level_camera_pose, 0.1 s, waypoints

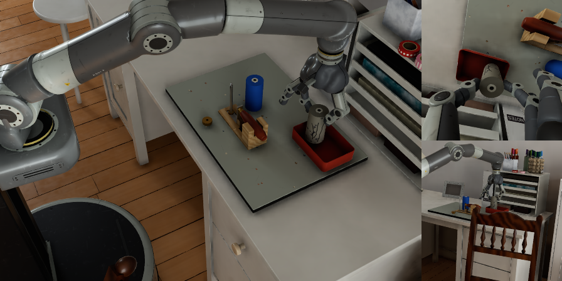R 261 919 948, 0 100 0, -66 0 75, 41, tips 0 -34 175, 30 95 177, 0 31 178, -30 94 176. Base. Camera 1051, -1 73 68, 100 2 0
R565730487500600500434500575041t500500500i500500500m500500500r500500500 B500500500

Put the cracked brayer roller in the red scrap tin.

R565733487500600500434500575026t500508498m500488497
